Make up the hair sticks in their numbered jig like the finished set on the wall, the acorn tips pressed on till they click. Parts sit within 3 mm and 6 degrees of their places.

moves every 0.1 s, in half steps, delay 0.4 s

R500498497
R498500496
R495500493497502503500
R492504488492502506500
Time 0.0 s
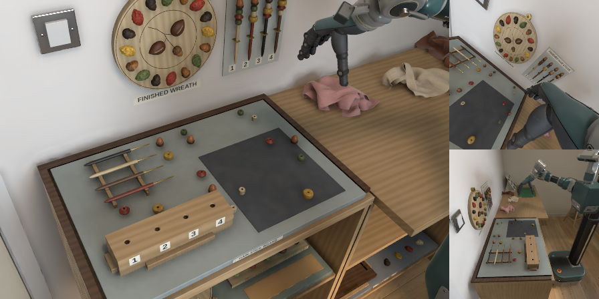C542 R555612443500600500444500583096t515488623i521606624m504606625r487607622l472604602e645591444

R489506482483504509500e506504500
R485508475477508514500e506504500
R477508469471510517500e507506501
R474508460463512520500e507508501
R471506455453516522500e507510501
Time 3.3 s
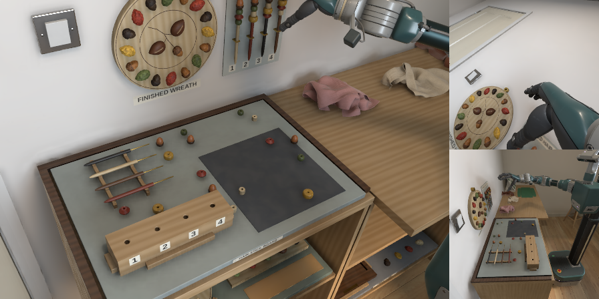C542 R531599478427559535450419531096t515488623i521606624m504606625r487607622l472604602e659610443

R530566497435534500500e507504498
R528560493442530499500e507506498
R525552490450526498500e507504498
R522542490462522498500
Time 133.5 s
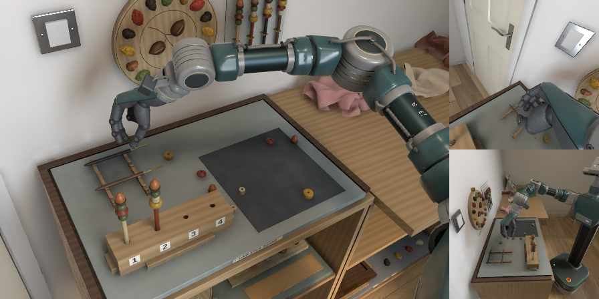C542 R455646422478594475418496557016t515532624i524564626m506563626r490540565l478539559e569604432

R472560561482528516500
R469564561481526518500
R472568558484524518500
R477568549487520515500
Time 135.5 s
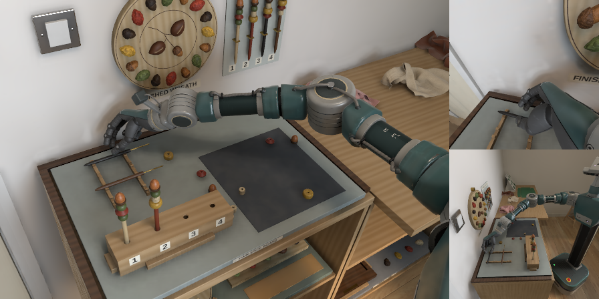C542 R439678451442574466449500586018t515531624i524563625m506563626r490540566l478539559e560628430

R501510496t500505500i500495500
R503504497t500505500i500493500m500494500
Rt500505500i500493500m500494500
R503500497500502500500t500505500i500494500m500494500
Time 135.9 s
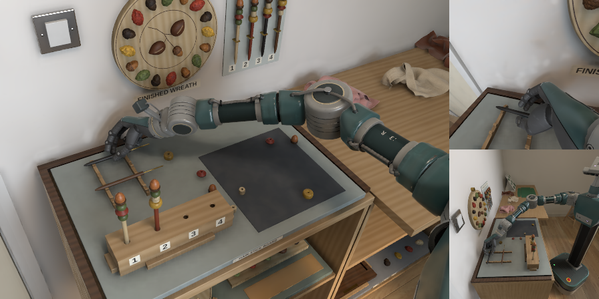C542 R439684451442574466449500586016t515532625i524563626m506562626r490540566l478539559e560631430

Rt500502499i499497499m500499499
Rt500507497i499496498m500498498r500500499
Rt501511495i498494497m499497497r500500497l501500498
Rt501510497i499495498
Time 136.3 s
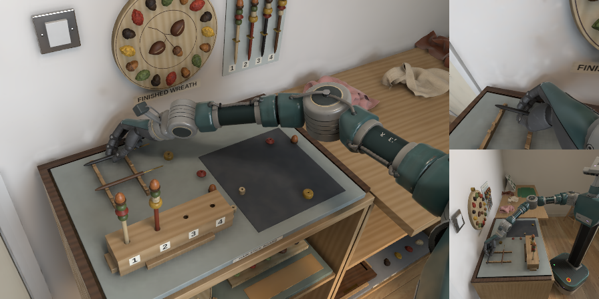C542 R439685451442574466449500586004t515536625i525557627m507555626r490540566l478539559e560631430

Rm500498499r500500497l501500497
Rr500500497
Ri498494498r500500497l500500498
Rt501508497r500500497l500500498
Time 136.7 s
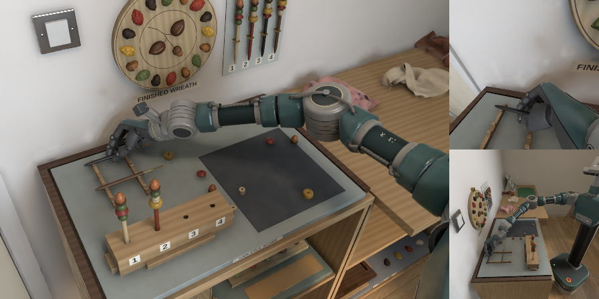C542 R439685451442574466450500587003t515537624i524556626m506554625r490540564l479539558e560631430

hold
Rr500501497l500501498
R501494496
R501486496
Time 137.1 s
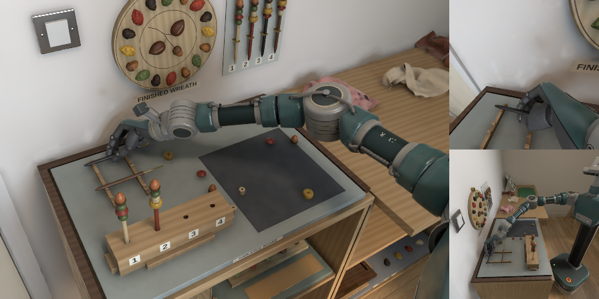C542 R439685451442574466450500587003t515537624i524556626m507554625r490540561l479539556e560631430

R503468494r499501499l500501498
R504450493501498501500
R509426487508492500500e516460512
R515412478517486499500r500501499e520446513
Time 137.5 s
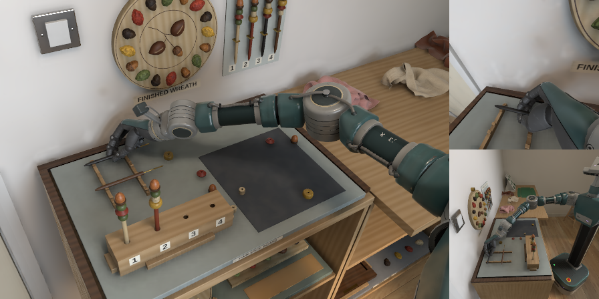C542 R439685451442574466450500587003t515537624i524556626m507554625r490541558l479540553e560631430

R520410472525482496500
R524420468528478496500
R524428468530476497500
R525436466530476497500
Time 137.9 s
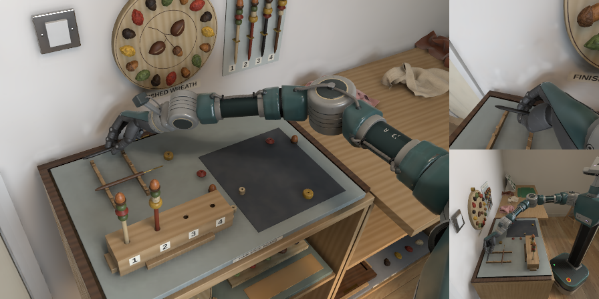C542 R440674450443575467447497585003t515537624i524556626m507554625r490542557l478541552e563623432

R524440465531476496500
R524442465529476494500
R525446463529476494500e524462503
R527450465530476497500
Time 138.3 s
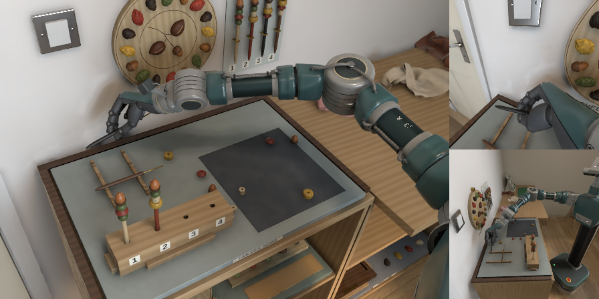C542 R445659445449582475435482574003t515537624i524556626m507554625r490542557l478541551e570614435

R527454465530476497500
R527458465528476496500
R526456462529476494500
R528458460531476496500
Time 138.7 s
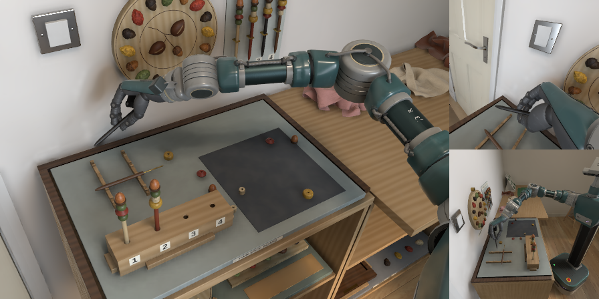C542 R450647439455588485423470557003t515537624i524556626m507554625r490542557l478541551e575607436

R528460460530476497500
R528464463530476497500e523474499
R528464460530476497500
R529466459529476494500
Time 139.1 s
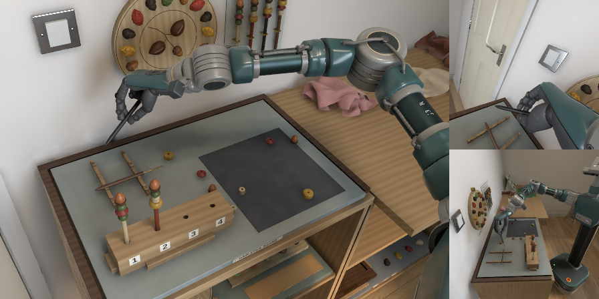C542 R456639432459591497414463536003t515537624i524556626m507554625r490542557l478541551e580602436

R532470459529476494500
R532472459530476497500
R535474456530476497500
R536476454530476497500
